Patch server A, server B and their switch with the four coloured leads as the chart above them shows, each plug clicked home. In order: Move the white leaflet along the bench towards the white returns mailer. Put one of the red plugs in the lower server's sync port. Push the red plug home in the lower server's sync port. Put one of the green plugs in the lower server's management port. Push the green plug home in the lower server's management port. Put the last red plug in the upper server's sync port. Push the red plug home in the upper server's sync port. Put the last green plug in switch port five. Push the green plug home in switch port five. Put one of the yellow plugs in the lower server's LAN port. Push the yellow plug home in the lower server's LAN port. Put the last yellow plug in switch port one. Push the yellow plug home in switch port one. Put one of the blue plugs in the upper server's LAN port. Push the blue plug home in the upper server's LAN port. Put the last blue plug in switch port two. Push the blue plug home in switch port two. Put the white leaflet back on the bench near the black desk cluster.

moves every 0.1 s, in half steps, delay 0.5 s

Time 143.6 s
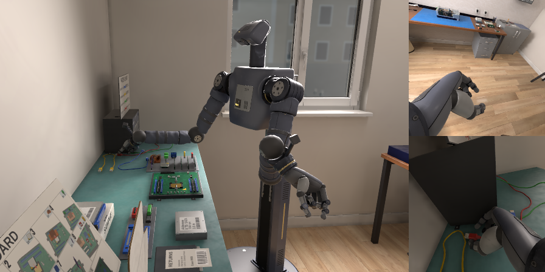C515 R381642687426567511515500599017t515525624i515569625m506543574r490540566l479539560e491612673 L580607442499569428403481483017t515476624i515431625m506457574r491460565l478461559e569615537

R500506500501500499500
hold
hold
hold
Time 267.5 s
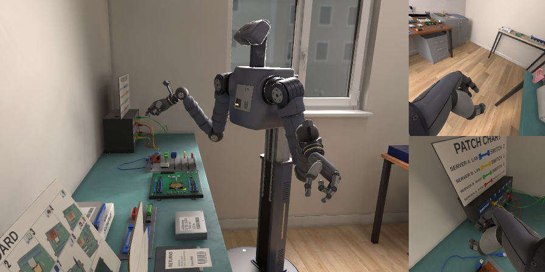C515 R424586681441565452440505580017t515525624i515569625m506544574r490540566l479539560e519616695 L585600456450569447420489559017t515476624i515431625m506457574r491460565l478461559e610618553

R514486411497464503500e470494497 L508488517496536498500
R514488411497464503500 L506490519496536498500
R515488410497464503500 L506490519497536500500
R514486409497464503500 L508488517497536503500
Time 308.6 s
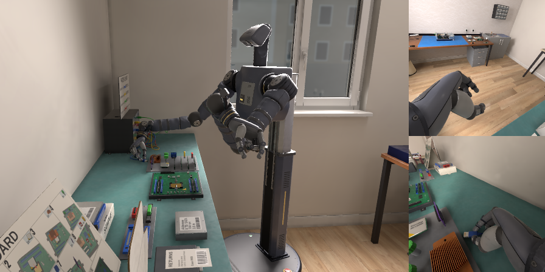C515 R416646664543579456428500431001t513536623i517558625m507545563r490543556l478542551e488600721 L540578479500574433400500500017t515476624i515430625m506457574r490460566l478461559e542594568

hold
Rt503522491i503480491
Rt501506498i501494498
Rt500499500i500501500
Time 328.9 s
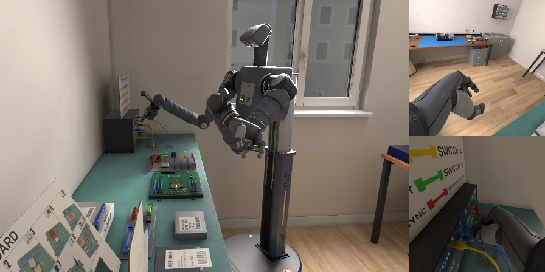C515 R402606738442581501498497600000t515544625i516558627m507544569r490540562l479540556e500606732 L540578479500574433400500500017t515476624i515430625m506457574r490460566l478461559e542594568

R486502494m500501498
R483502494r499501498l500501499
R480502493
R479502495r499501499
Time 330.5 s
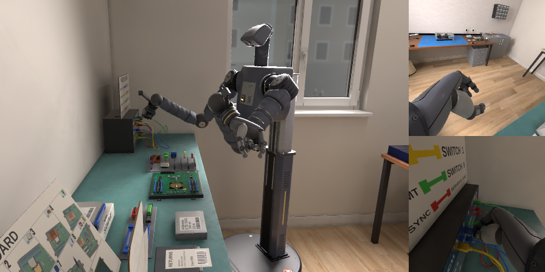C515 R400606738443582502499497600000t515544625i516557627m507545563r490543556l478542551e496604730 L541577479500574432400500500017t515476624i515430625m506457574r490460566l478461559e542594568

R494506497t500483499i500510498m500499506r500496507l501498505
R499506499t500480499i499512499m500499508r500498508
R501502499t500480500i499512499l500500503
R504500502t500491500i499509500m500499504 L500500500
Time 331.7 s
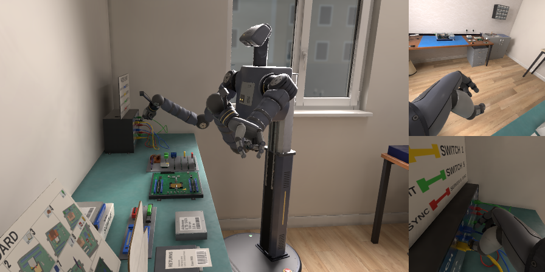C515 R400607738442581501497497600019t515524624i515571625m506544574r490540566l478540558e498605731 L540578479500574433400500500017t515476624i515430625m506457574r490460566l478461559e541594568

R501450499e496458498 L501452499e497454497
R500458500e499460499 L500458500e499458499
R500462500e500460500 L500460500e500460500
R500460500e500460500 L500460500e500460500
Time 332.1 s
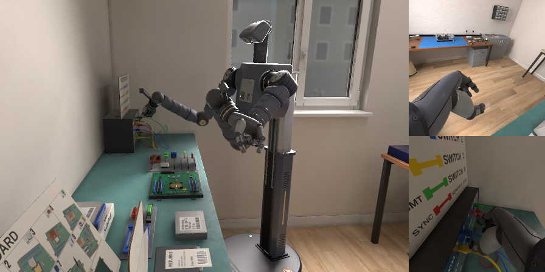C515 R400600738442581501497497600017t515524624i515569625m507543574r490540566l478539559e498599732 L540571479500574433400500500017t515476624i515430625m506457574r490460566l478461559e541588567

R500462500e503460500 L500464500e501462501
R500462500e501460499 L500462500e501460501
R500460500e500460500 L500460500e500458500
R500460500e501460501 L500460500e500460500
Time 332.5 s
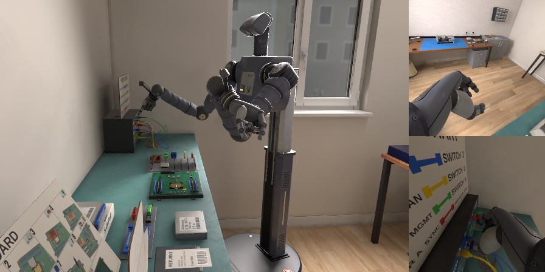C515 R400591737442582501498497600017t515524624i515569625m507543574r490540566l479539560e497592732 L540562479500574433400500500017t515476624i515430625m506457574r490460566l478461559e541580567

R500460500e501460501 L500460500e500460500
R501462501e503460500 L501462501e501460501
R501470501e506462500 L501470501e504464504
R500484500e506476500 L500484500e503478503
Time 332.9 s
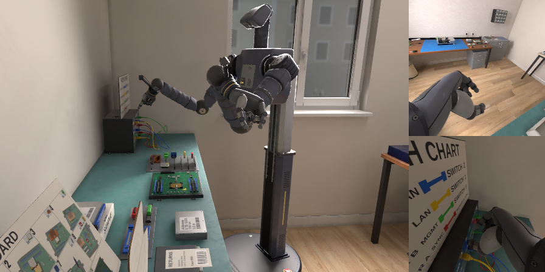C515 R400582737442581501497497600017t515524624i515569625m507543574r490540566l479539560e498583732 L540553479500574433400500500017t515476624i515430625m506457574r490460566l478461559e541572567

hold
hold
hold
hold
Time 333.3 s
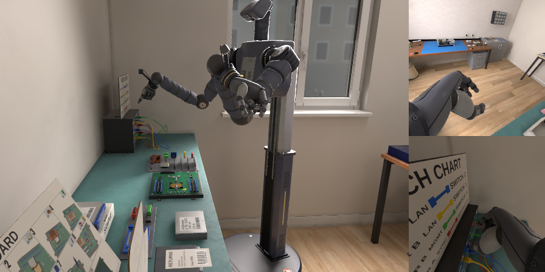C515 R400573738442581501497497600017t515524624i515569625m507543574r490540566l479539560e498574732 L540545479500574433400500500017t515476624i515430625m506457574r490460566l478461559e541563567

hold
R507494490500494503500t500494500i500506500 L504498504500506500500t500505500i500496500
R515490481500488503500 L505498509497512500500
R521486470500482503500 L504498513497518500500
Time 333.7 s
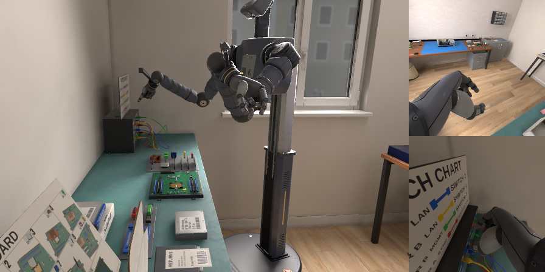C515 R400573737442582501497497600017t515524624i515569625m507543574r490540566l479539560e498571732 L540544479500574433400500500017t515476624i515430625m506457574r490460566l478461559e542560568

R527480459498476504500 L505498517497524500500
R533478450498470507500 L506498521496532501500
R536476445497466508500e535512520 L506498524496536501500
R539474442497464508500e532510523 L507496526496536501500
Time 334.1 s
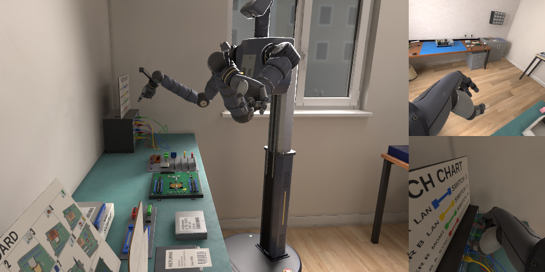C515 R401572735441581499493497600023t515520624i515573625m507544574r490540566l479539560e500572733 L540544480497573432400500505022t515479624i515428625m506457574r490460566l478461559e543562569

R539474442495464507500e528508518 L509496524494536503500
R538476441495464507500e526506514 L508498523494536503500
R535474441495464507500e522504512 L505498523497536503500e546528509
R535476441496464504500e519502512 L506498521497536503500e561528496
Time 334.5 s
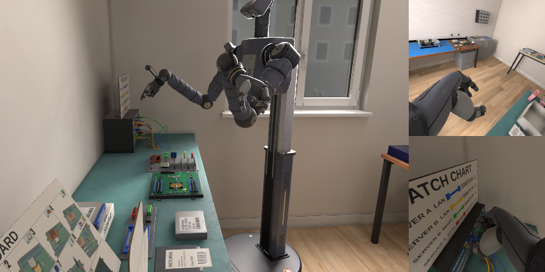C515 R408567724439578485472497596026t515519624i515575625m507544574r490540566l479539560e507575735 L541543484481571433404500527024t515480624i515426625m506457574r490460566l478461559e547568574

R538474441494464505500e515502513 L509498522496536504500e570526490
R538474441494466505500e514502512 L508498523496536504500e573522490
R536474442494464505500 L508496523497536503500e570518490
R534476442493464504500 L506496521497536503500e555514498
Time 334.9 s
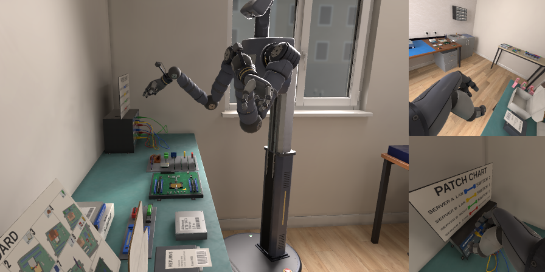C515 R415562712441574469450497587026t515519624i515575625m507544574r490540566l479539560e511576738 L541542489464569437413500549024t515480624i515426625m506457574r490460566l478461559e552573578

R534476442493464504500 L505498523497536506500e538512506
R532476441493464504500 L502498523497536506500e534510507
R534474439491464502500 L503498521498536504500e545506502
R535474441491464502500 L505498520498538504500e545504499
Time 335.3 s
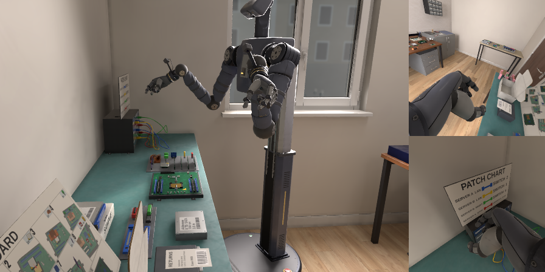C515 R425556696450570449427498568026t515519624i515575625m507544574r490540566l479539560e515576741 L543542495445566448432500573024t515480624i515426625m506457574r490460566l478461559e571580576

R535474441491464502500 L506498521498538504500e535504500
R534474439493464501500 L506498521500536506500e526502498
R532476441493466501500 L503496521500536506500
R528480447493470501500 L501496518500532506500
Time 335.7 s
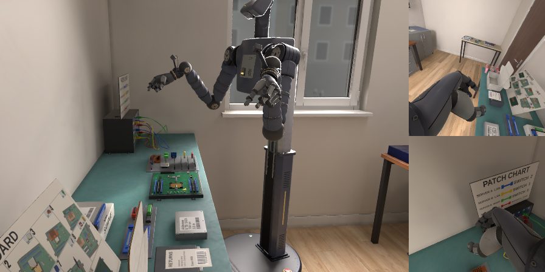C515 R432550683464566434411499546026t515519624i515575625m507544574r490540566l479539560e515576742 L543541501431563464454500589024t515481624i515426625m506457574r490460566l478461559e580582577

R523482454493474501500 L501498516498526504500
R519484464494478500500 L502500511500522503500
R515488475496484498500 L502498509500516503500
R509492483497490500500 L501498507500510503500
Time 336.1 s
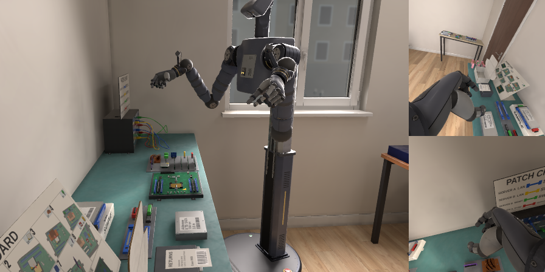C515 R440545670480562424403499524026t515519624i515575625m507544574r490540566l479539560e512575742 L544541505422560482477500597024t515481624i515426625m506457574r490460566l478461559e585583577

R506496489499492499500 L500500506501508501500
R503498494
R500498497500498500500 L500500500500502500500
R501500499
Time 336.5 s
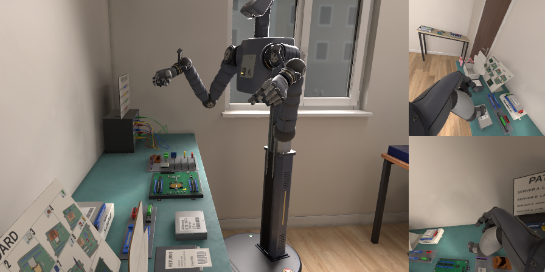C515 R445541660496558419400500505026t515519624i515575625m507544574r490540566l479539560e508573740 L544540509418558497497500600024t515481624i515426625m506457574r490460566l478461559e589582576

hold
hold
hold
Le523500498
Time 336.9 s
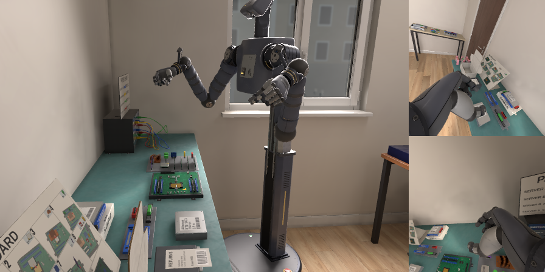C515 R446540659499558418400500501026t515519624i515575625m507544574r490540566l479539560e507573739 L544540510418557501501500600024t515480624i515426625m506457574r490460566l478461559e589582575

Le562496497
Le589490494
Le595482494
Le594476493
Le591470493
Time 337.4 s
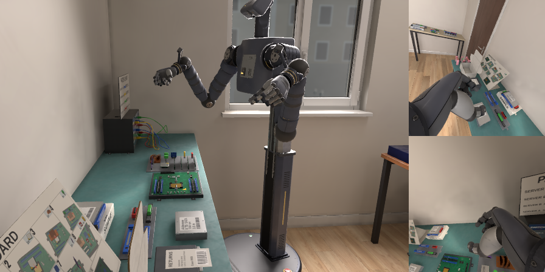C515 R446540659499558418400500501026t515519624i515575625m507544574r490540566l479539560e507573739 L544540510418557501501500600024t515480624i515426625m506457574r490460566l478461559e591582575

Le588464492
Le585456492
Le581450491
Le575446491
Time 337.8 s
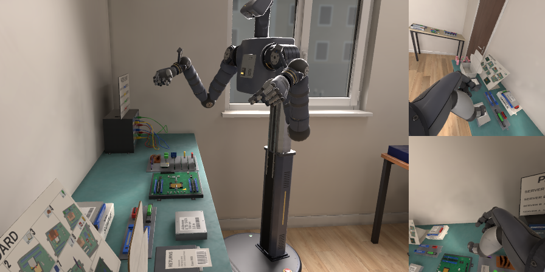C515 R446540659499558418400500501026t515519624i515575625m507544574r490540566l479539560e507573739 L544540510418558501501500600024t515480624i515426625m506457574r490460566l478461559e606580574

L501498499e570442490
Le567438490
Le561434490
Le556432490
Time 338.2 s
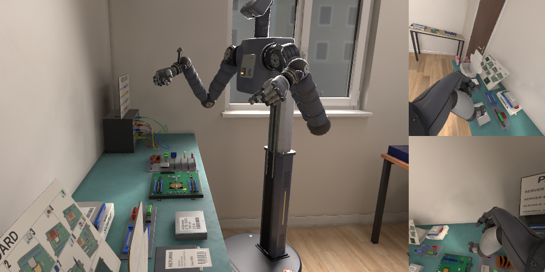C515 R446540659499558418400500501026t515519624i515575625m507544574r490540566l479539560e507573739 L544540510418557501501500600024t515480624i515426625m506457574r490460566l478461559e625572572

Le547434489
Le533450492
hold
hold
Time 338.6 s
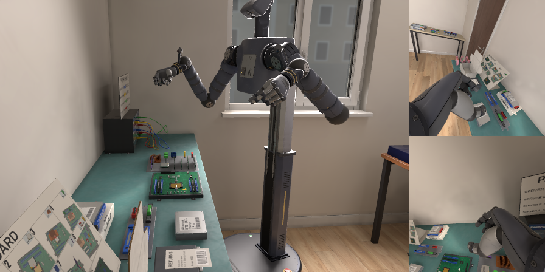C515 R446540659499558418400500501026t515519624i515575625m507544574r490540566l479539560e507573739 L544540510418557501501500600024t515480624i515426625m506457574r490460566l478461559e644555569

hold
B500500498
B500500495
B500500489
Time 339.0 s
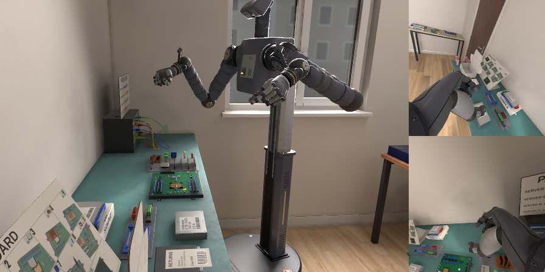C515 R446540659499558418400500501026t515519624i515575625m507544574r490540566l479539560e507573739 L544540510418557501501500600024t515481624i515426625m506457574r490460566l478461559e651546567

B500500484
B500500479
R499500501 L499500501 B500500474
L499500501 B500500469
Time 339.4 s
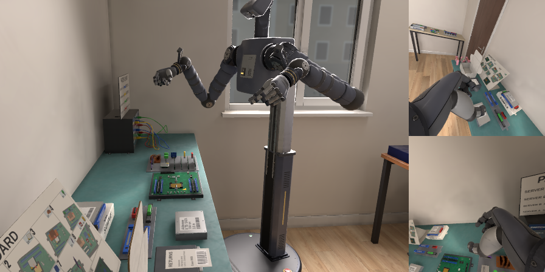C515 R446540659499558418400500501026t515519624i515575625m507544574r490540566l479539560e507573739 L544540510418557501501500600024t515480624i515426625m506457574r490460566l478461559e651545567

B500500465
B500500461
L499500501 B500500456
R500500503 B500500452
